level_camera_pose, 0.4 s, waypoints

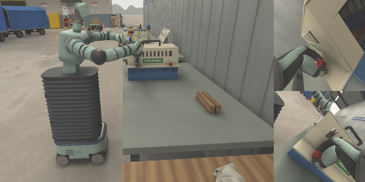R -8 362 1466, 1 97 23, 4 -23 97, 32, tips 12 17 105, 18 61 105, 3 61 106. L -23 363 1801, 22 97 -6, -94 23 24, 31, tips 13 -17 105, 18 -61 106, 3 -61 106. Base. Camera 507, -1 37 93, 100 2 0
R498591616501597523504477597032t500500500i500500500m500500500 L494591700522597494406523524031t500500500i500500500m500500500 B500500500

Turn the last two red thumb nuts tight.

R498590616497597523484477596031i499500500m501500499 L495590700525597499403525504032t499500500
